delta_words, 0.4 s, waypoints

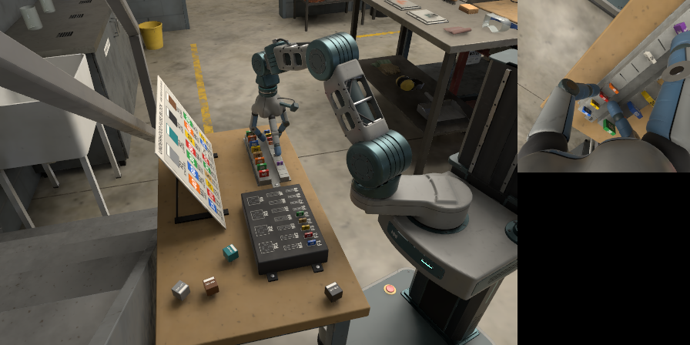R 4 707 1098, 0 100 0, -98 0 -20, 26, tips 0 -23 157, 124 0 138, 0 22 157, -124 0 138. Base. Camera 745, -3 62 79, 100 5 0

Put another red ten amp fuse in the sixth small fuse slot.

R down 1 tipaway 0 close 8t500505500i500500500m500496500r501500501
